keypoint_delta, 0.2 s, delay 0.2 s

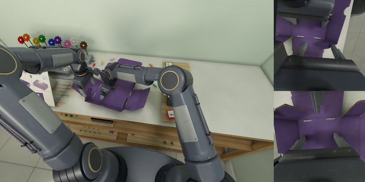R -195 626 464, -37 92 12, 30 0 95, 100. L -275 563 442, -1 100 -2, -29 -2 -96, 86. Base. Camera 1404, 0 80 60, 100 0 0

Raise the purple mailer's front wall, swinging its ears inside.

R499513499503501494504501503 L512507536502502509500498500 B500500500
